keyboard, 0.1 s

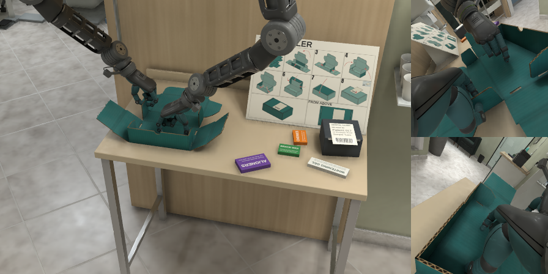R -121 992 1385, 0 100 0, -97 0 23, 48, tips 16 3 124, 15 89 124, 6 43 74, -10 41 66. L -227 974 1528, 0 100 -1, -97 1 24, 0, tips 17 -40 107, 19 -57 107, 6 -43 74, -10 -40 66. Base. Camera 1807, -1 59 81, 100 1 0

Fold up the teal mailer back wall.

R> x15 index -1 -1 2 L> thumb 0 0 -2 index 0 2 -1
